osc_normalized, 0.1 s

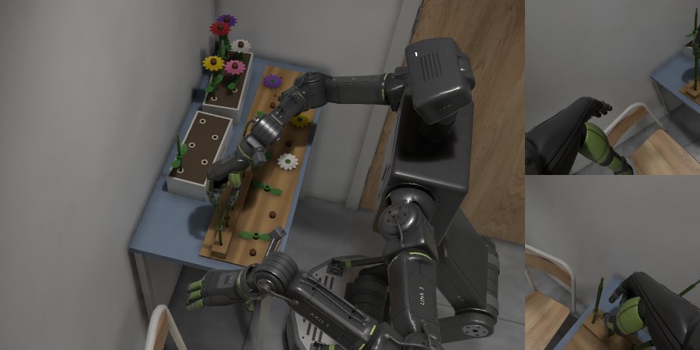R 476 133 954, -11 41 -91, 97 25 0, 10, tips 15 29 124, 15 65 125, 6 44 75, -10 40 67, -21 39 60. L 382 448 1071, 0 0 -100, -100 0 0, 96, tips 15 12 123, 21 -106 124, 4 -106 125, -13 -107 122, -28 -104 102. Base. Camera 221 992 2254, 11 -60 -80, -97 -25 5

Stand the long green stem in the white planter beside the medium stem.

[-0.004, 0.005, 0.000, 0.000, 0.000, 0.000, 0.78, 0.000, 0.000, 0.000, 0.000, 0.000, 0.000, 0.000, 0.000, 0.000, 0.000, 0.000, 0.000, 0.000, 0.000, 0.000, 0.000, 0.000, 0.000, 0.000, 0.000, 0.000, -1.00, 0.000, 0.000, 0.000, 0.000, 0.000, 0.000, 0.000, 0.000, 0.000, 0.000, 0.000, 0.000, 0.000, 0.000, 0.000, 0.000, 0.000, 0.000]
